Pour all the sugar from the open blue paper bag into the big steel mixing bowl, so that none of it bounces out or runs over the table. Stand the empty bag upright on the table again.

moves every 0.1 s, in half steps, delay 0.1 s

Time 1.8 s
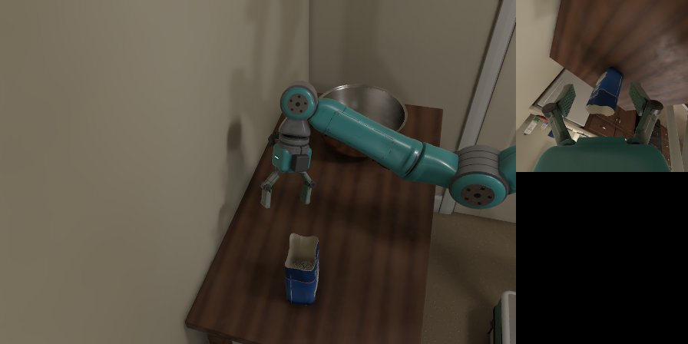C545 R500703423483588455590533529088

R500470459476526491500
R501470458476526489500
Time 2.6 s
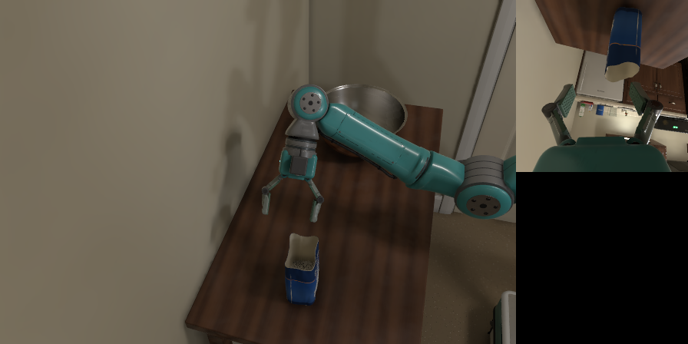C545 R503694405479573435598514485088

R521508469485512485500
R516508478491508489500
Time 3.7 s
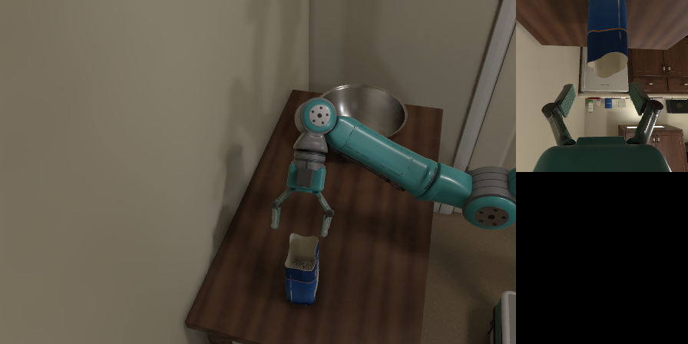C545 R507696399481569430597503477088

hold
hold
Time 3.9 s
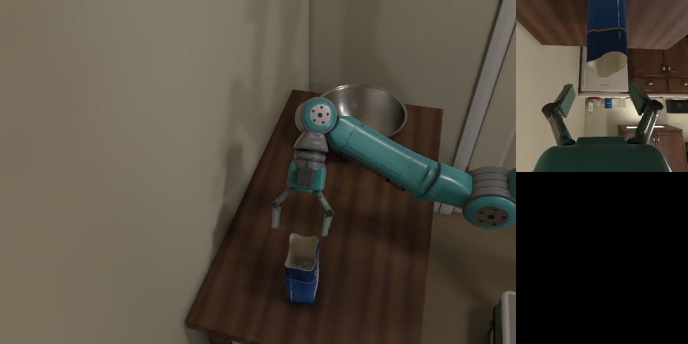C545 R507696399481569430597503477088

R504500498499500498500
R508512494500498496500
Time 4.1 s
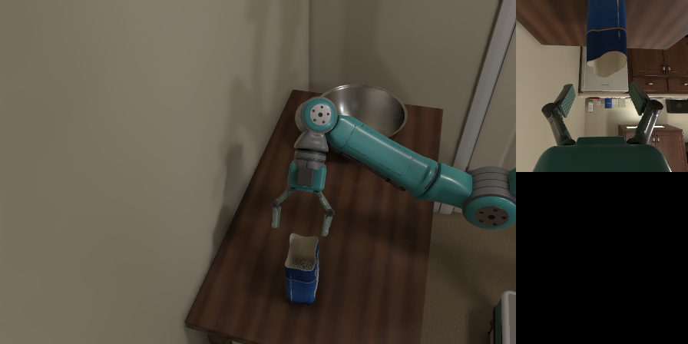C545 R507696399482569430597503477088

R512528488502494495500
R511546484502496495500
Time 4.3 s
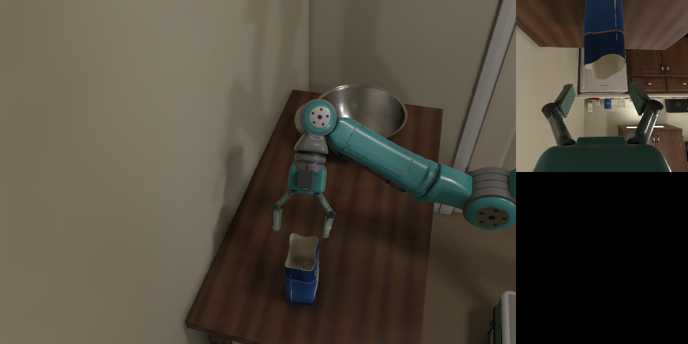C545 R508699398484570430598501479088

R505556482501498497500
R501556482
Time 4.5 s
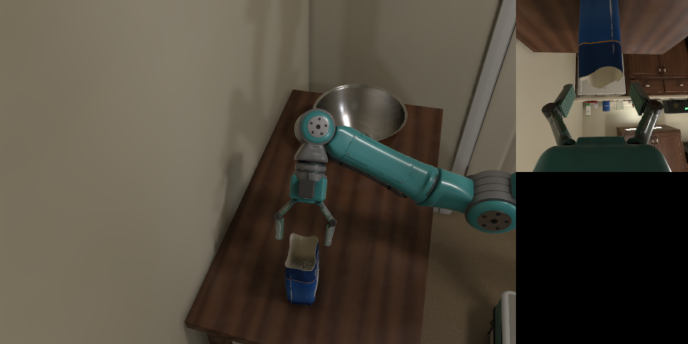C545 R509705396486570430598500480088

R499550483
R499540487
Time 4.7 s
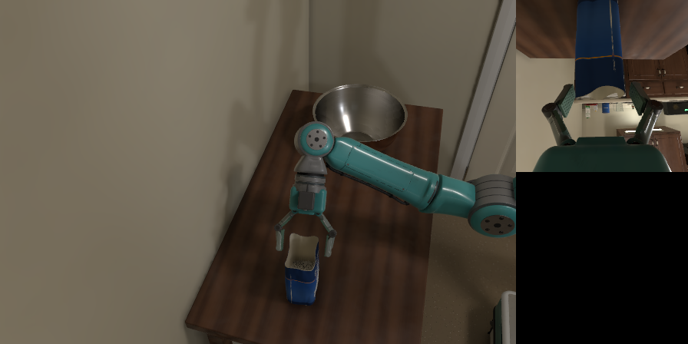C545 R509711394486570430598499480088

R499530492
R500514496
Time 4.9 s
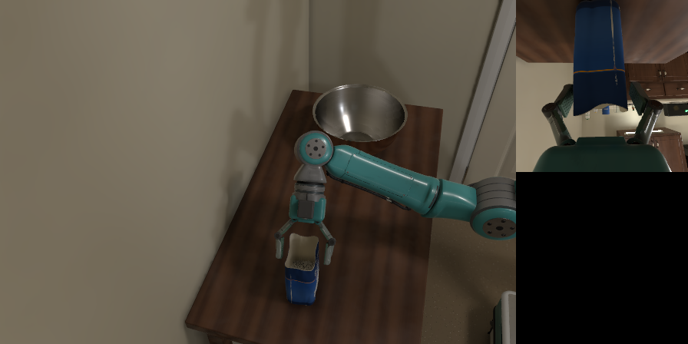C545 R508715393486570430598500480088

hold
hold
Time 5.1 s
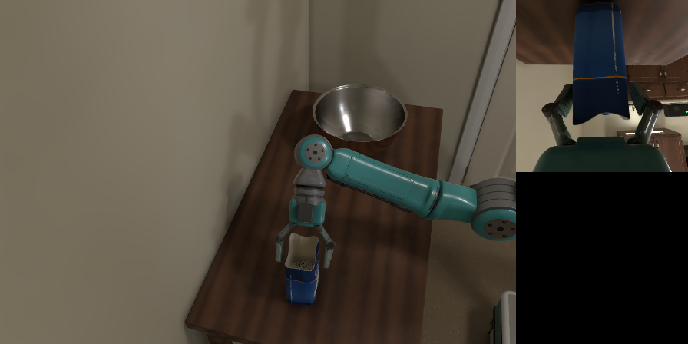C545 R508716393486570430598500480088

R503498501500500500460
R503498501500500500460
R502498499500500500460
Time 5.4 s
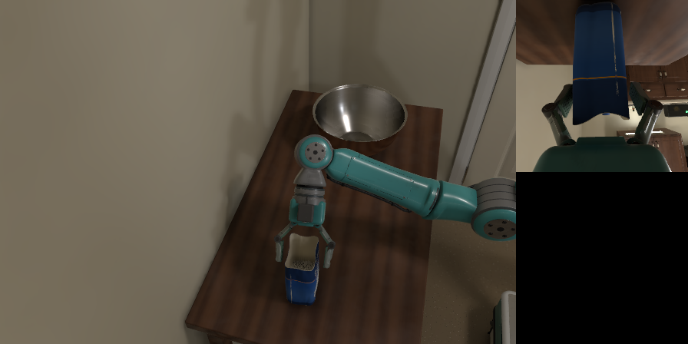C545 R508716393486570430598500480088

R502496499500500500460
R502496499500500500460
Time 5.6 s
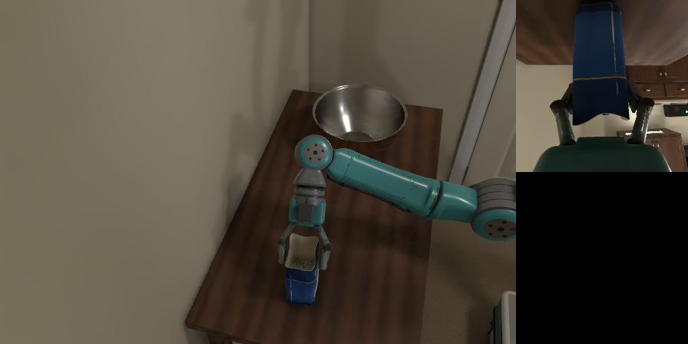C545 R508716393486570430598500480066

R504498498500500500490
R504500498500500500490
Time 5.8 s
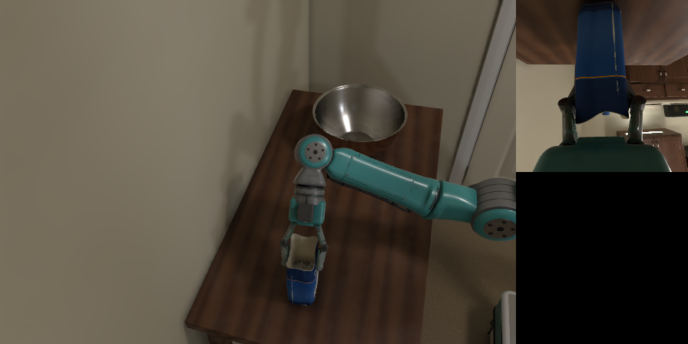C545 R508715393486570430598500480060

R504500498500500500490
R504500498500500500490
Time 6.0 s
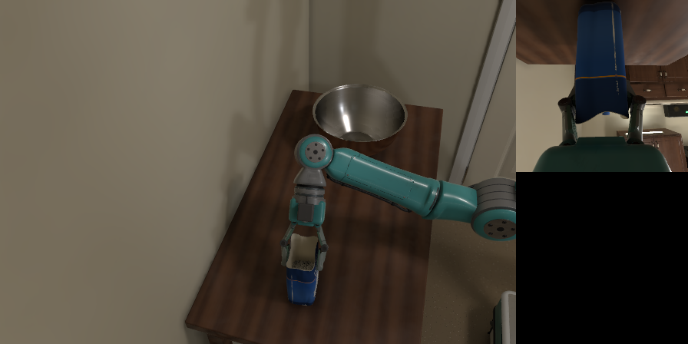C545 R508715393486570430598500480060

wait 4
R503478501
R502460510
R499446538500498504500
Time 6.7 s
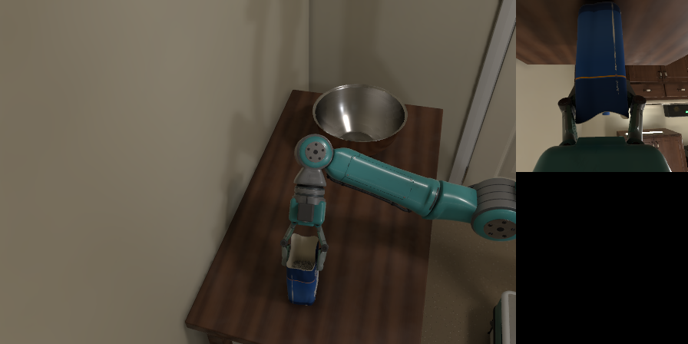C545 R508714393486570430598499480060

R498446571502498510500
R499456594501498513500
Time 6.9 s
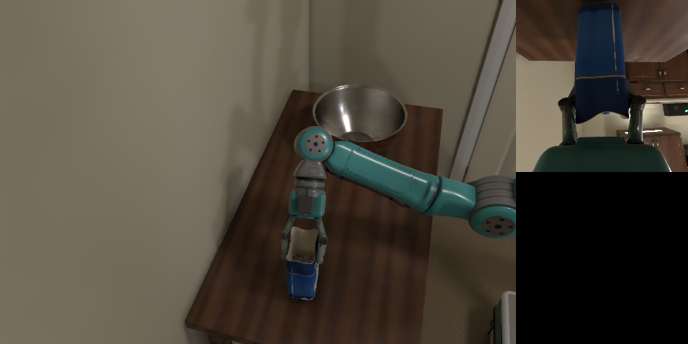C545 R508709398485570431598501481060

R501468604502496514500
R501474608503496516500
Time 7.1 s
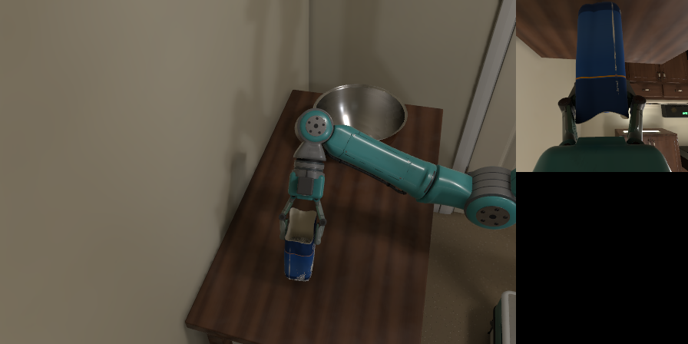C545 R508706409483570431598506482060

R501474608503496516500
R505472607503496518500
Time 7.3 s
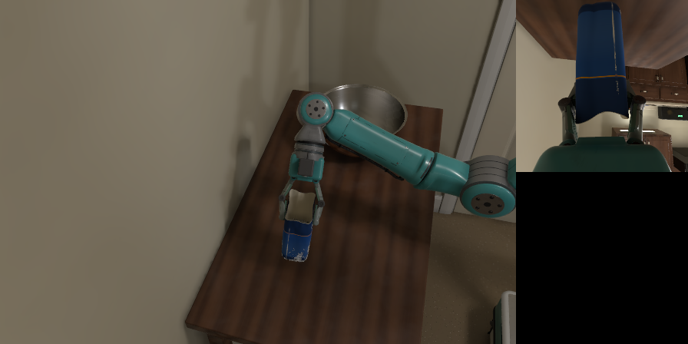C545 R508704421479570431598512483060

R507472608504498520500
R509472607504498520500
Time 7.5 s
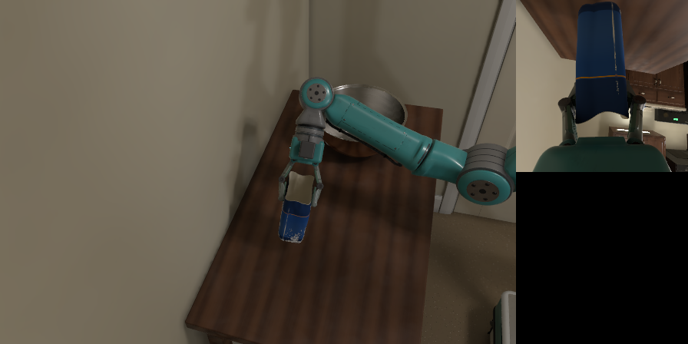C545 R508701432476569432597519485060

R511472606505498522500
R515468605504498524500
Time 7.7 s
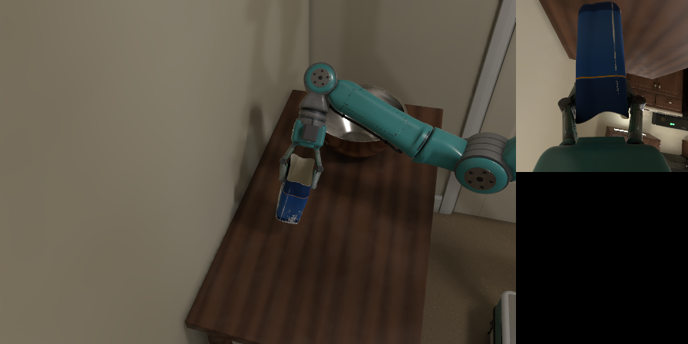C545 R509700441473568432596524486060

R517468606504498524500
R519468605507498525500
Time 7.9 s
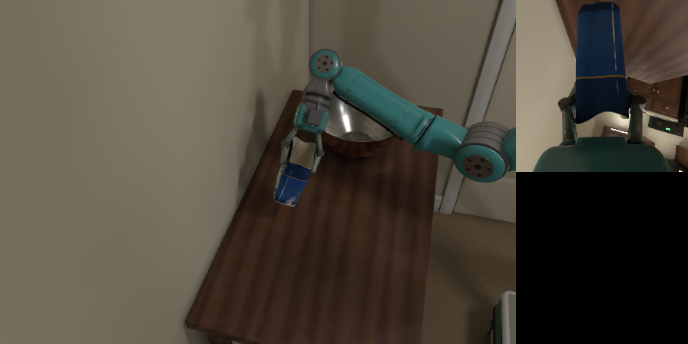C545 R510697456466566433593535487060

R523468603507498527500
R527468602507500527500
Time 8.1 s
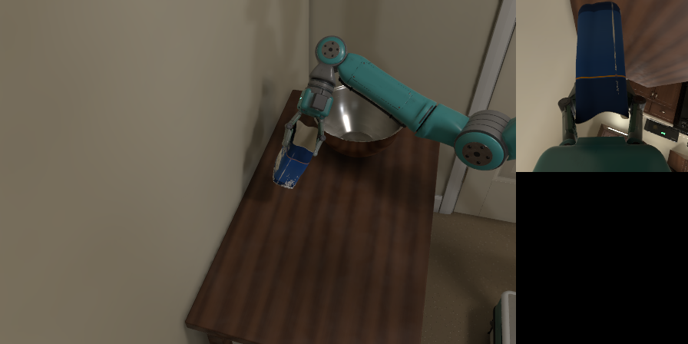C545 R512694467460564434589544489060

R529468603507500527500
R533468601509500531500
